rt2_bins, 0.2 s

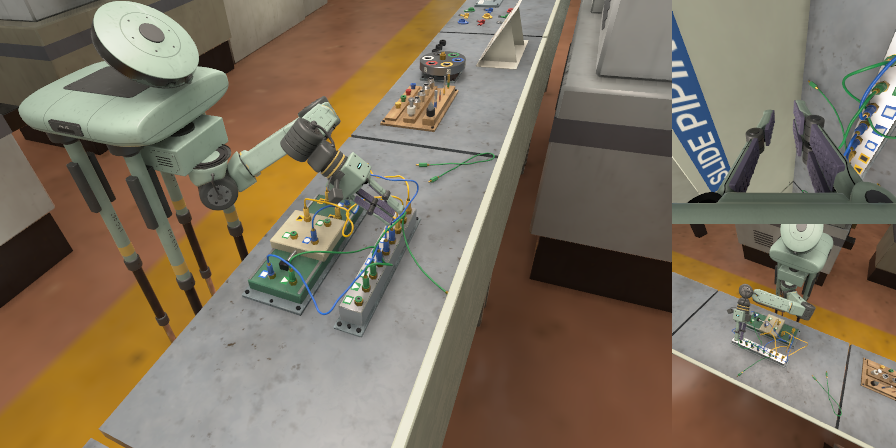R 799 -80 274, 75 12 -65, -66 -1 -75, 24. Base. Camera 1083 -825 893, -39 67 -63, 90 43 -9

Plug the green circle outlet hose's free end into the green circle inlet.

0 137 130 117 150 132 107 204 128 128 128
